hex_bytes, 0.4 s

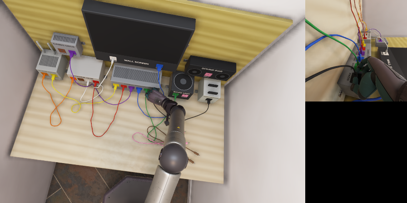R 126 1099 426, 4 66 75, -99 -8 13, 4, tips 18 33 106, 19 60 108, 6 45 63, -10 43 56, -22 42 50. Base. Camera 1158, 10 94 32, 99 -11 0

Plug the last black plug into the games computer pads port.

8268157EA800800800E747E66E787E7D292887F8007EC87F8037D98868017E485A8057FF7FF
